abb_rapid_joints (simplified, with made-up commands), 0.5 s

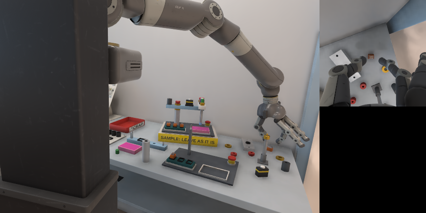R joints 40 82 -22 49 15 47 54, 558 -603 66, 11 -20 -97, -60 -80 10, 34, tips 0 -30 176, 30 125 157, 0 27 178, -30 124 157. Torso joints 915. Base. Camera -419 -293 385, 95 23 -21, 24 -97 4
MoveAbsJ [40.3,81.6,-21.9,48.7,14.8,47.0,53.6], v10, fine, tool0;
g_MoveTo 33.7;
Set_thumb [0.0,-29.8,175.7];
Set_index [30.3,124.6,157.0];
Set_middle [0.0,27.2,178.2];
Set_ring [-30.3,124.4,156.9];
Set_torso [915.0];
Set_base [0.0,0.0,0.0];

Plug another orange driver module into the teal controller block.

MoveAbsJ [41.1,86.8,-21.7,43.7,15.0,46.4,54.3], v80, fine, tool0;
g_MoveTo 27.7;
Set_thumb [0.0,-26.8,175.2];
Set_index [30.3,124.7,156.9];
Set_middle [0.0,22.7,177.2];
Set_ring [-30.3,124.1,157.2];
